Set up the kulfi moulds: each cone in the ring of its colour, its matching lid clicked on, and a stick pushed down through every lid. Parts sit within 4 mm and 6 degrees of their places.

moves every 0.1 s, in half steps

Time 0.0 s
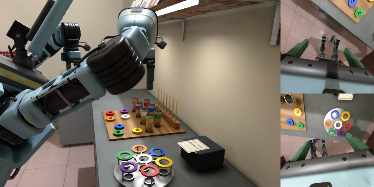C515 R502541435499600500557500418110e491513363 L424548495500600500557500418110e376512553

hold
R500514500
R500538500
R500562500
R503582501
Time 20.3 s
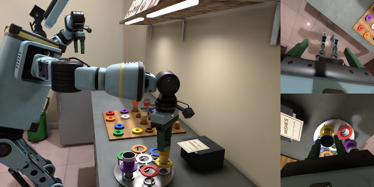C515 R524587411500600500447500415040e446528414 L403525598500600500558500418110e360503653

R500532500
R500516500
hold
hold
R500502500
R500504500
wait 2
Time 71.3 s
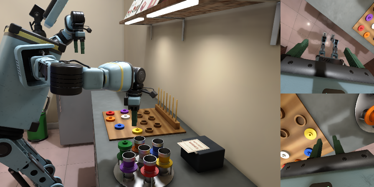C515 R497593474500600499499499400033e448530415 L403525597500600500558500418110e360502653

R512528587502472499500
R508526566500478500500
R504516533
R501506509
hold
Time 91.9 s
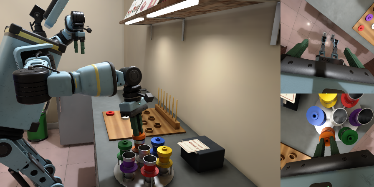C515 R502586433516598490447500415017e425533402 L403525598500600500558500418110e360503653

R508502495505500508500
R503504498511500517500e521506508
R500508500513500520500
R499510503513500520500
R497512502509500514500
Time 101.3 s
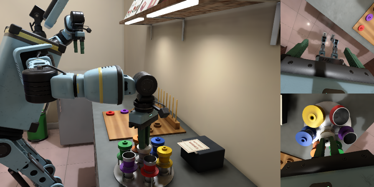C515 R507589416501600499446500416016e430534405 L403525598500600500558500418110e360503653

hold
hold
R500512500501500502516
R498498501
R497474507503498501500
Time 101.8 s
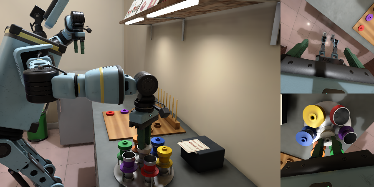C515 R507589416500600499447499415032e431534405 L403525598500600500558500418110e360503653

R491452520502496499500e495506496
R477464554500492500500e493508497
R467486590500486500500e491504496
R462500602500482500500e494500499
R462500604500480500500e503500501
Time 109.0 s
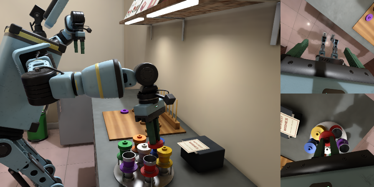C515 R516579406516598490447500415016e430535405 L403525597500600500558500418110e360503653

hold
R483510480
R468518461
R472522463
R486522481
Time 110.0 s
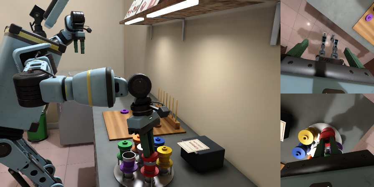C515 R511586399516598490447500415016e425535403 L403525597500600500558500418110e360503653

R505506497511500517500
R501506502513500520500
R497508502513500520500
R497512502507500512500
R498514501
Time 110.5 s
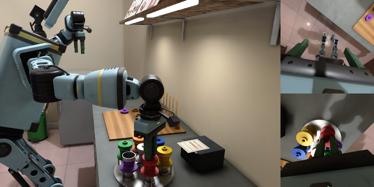C515 R512588399501600500447500415016e434533407 L403525598500600500558500418110e360503653

R497518499e500506500
R499522498e500508500
R500522500e501508502 Le502500499
hold
hold
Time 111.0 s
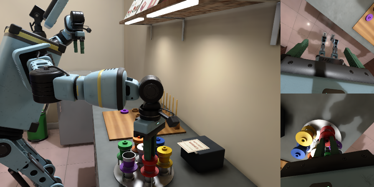C515 R512589399501600499447500416016e435534407 L403525598500600500558500418110e361503653

hold
R500510500501500502516
R500496500
R497474507
R494454520502498499500
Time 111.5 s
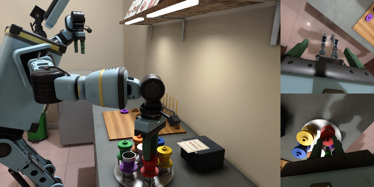C515 R512587399500600500447499415032e434534407 L404525597500600500558500418110e361503653

R486464556502492499500
R481486590500486500500
R479498605500484500500e489508493
R479500605500484500500e495508496
R477500606500484500500e503502501
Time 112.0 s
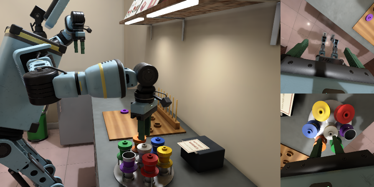C515 R507582422500600499457500410032e431535405 L403525598500600500558500418110e361503653

R478500608501484502500e510496505
R478502608503484501500e515496509
R478504608502484499500e523496514
R477506606500484500500e528494515
R477510606501484502500e536492520
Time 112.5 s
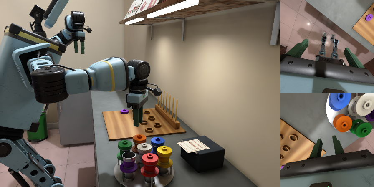C515 R500583451500600499471500404032e436533408 L403525597500600500558500418110e360503653

R477514606501484502500
R478514604500484500500
R478514604502484499500
R478514604502484499500
R478514604500484500500
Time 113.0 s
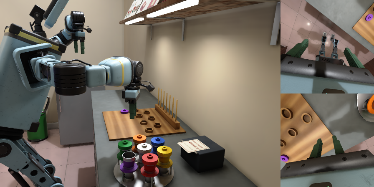C515 R495586477500600500484500401032e450530416 L403525597500600500558500418110e360503653

R481514604501484502500
R479514605501484502500
R478514604500484500500e559486571
R478514604502484499500e556482578
R479514605502484499500
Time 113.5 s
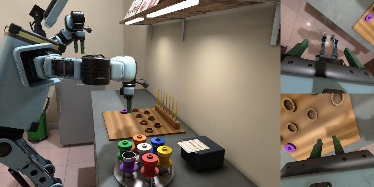C515 R488591509500600500501500400032e466526435 L403525597500600500558500418110e360503653

R478514604500484500500
R480512603500484500500
R479514605502484499500
R478514604502484499500e530496600
R478514604500484500500e523496604
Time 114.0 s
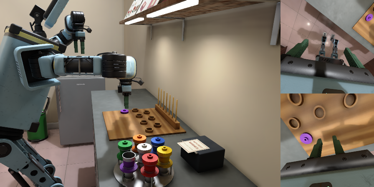C515 R482595538500600500517500401032e478525461 L403525597500600500558500418110e361503653

R478514601500484500500e516502601
R482516584501488502500
R487516562500490500500
R494506532502494499500
R496502509
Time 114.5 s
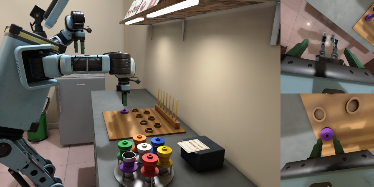C515 R477598557500600499527499404032e480527482 L403525598500600500558500418110e361503653

hold
hold
R502520499
R501538497
R501544497
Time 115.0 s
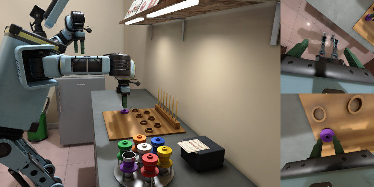C515 R477601557500600500527500404032e480529482 L403525598500600500558500418110e360503653

R500538500500500500468
R500524500
R500510500
hold
hold
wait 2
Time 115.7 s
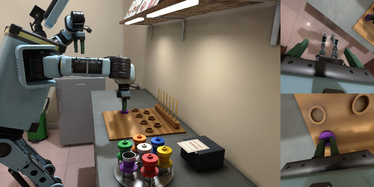C515 R477608557500600500527500404016e480532482 L403525598500600500558500418110e361503653

R500478493500502500500
R502456480
R508456445501508497500e497470443
R513472412500514496500
R515478396500518496500
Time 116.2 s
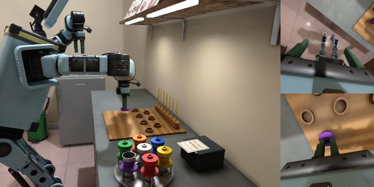C515 R479600549501600500523500403016e479527470 L403525598500600500558500418110e360503653

R514482394499518498500
R515480396499518498500
R516480398498516497500
R515482396498516497500
R513482397500518496500
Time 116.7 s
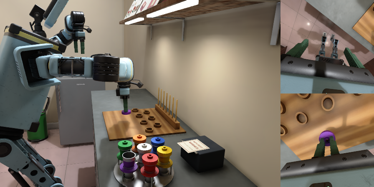C515 R483594517505600499505499400016e470527442 L403525598500600500558500418110e360503653

R515482396500518496500
R517480395498518497500
R516482398498516497500
R515482396498516497500
R513482397498518497500
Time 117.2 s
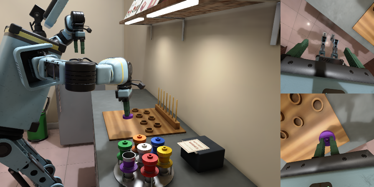C515 R488589489508600497488498401016e452530419 L403525598500600500558500418110e360503653

R515480396500518496500e427518444
R517480395500518496500e424522451
R515482396498516497500e429522459
R515480396498516497500e435518468
R516482398498518497500e441518473
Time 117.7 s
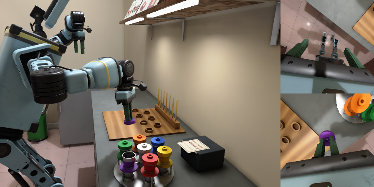C515 R492583460511599495472499404016e433535406 L403525597500600500558500418110e361503653

R516484398500518496500e445516476
R514486394498518497500e451514481
R516490393498516497500e454512484
R517492395498516494500e462510488
R515498396498518497500e469508491
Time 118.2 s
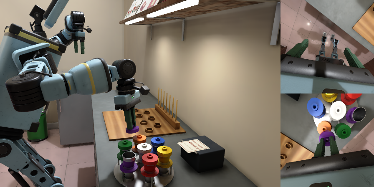C515 R496580431514599493457500410016e420539401 L403525597500600500558500418110e360503653

R514498399498518497500e475506494
R514498413498514497500e482502495
R509500435498510497500e489502497
R505500464
hold
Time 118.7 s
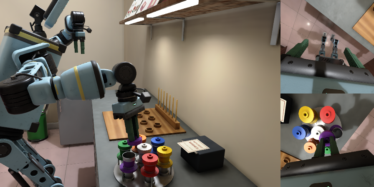C515 R499580411516598490447500415016e416540400 L403525597500600500558500418110e361503653

R500498500500500500500
hold
R496502498
R483512480
R470520464
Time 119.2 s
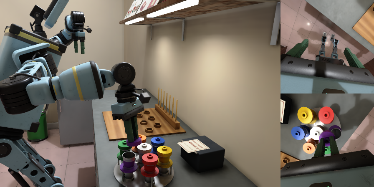C515 R498580409516598490447500415016e414540400 L403525598500600500558500418110e361503653

R473524468
R486522481e479510497
R495520492e494508499
R501518497e497506502
R507512496
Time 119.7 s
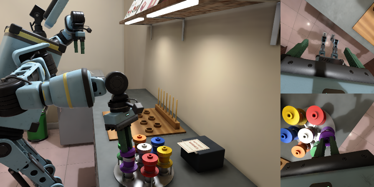C515 R494586404516598490447500415016e409541399 L403525598500600500558500418110e360503653

R510504494
R507502496505500508500
R504504500511500517500
R501508502513500520500
R498510501513500520500
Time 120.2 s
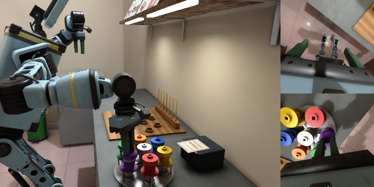C515 R495587403508600495447500415016e415540400 L403525598500600500558500418110e360503653

R498512501509500514500
R498516501
R498520501
R497524499e496508500
R500524500e498510501
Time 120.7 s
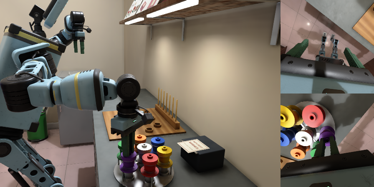C515 R495588403500600499447499415016e418539401 L403525598500600500558500418110e360503653

hold
R500526500
hold
R500522500503500501516
R500512500
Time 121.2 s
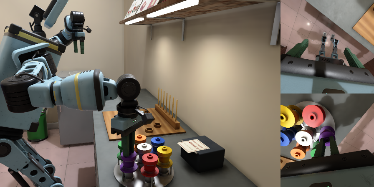C515 R495589403500600499447499415017e418539401 L403525598500600500558500418110e360503653

R500498500
R503474505
R509452518501496497494e511496503
R525456551500488496500e526496507
R543474579498482494500e541492512
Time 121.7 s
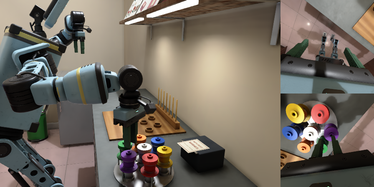C515 R497581408501600500450501413026e420538401 L403525597500600500558500418110e361503653

R552484595498480494500e548488517
R552486595498478494500e555484520
R551484596499478491500e554484523
R551484596499478491500e556484526
R551484596500478493500
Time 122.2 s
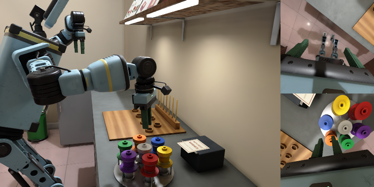C515 R511577434508600499469502405026e435534407 L403525597500600500558500418110e361503653

R550486594498480494500
R551486596500480493500
R550484594499478491500
R551484596499478491500
R551486593498480494500
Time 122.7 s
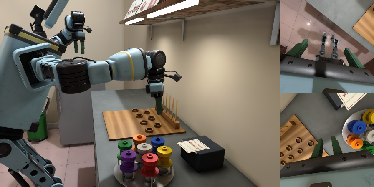C515 R525573461515599501489503401026e452528419 L403525597500600500558500418110e361503653

R552486595498478494500e558476558
R550484594499478491500e553476561
R550482594499480491500e552476567
R550486594499480491500e546480570
R551486596499478491500
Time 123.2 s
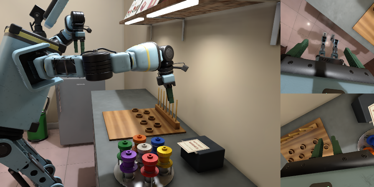C515 R539569487521598503509501400026e467522437 L403525598500600500558500418110e360503653

R550488594500478493500
R540496579498482494500
R530500559498486494500
R516502530
hold
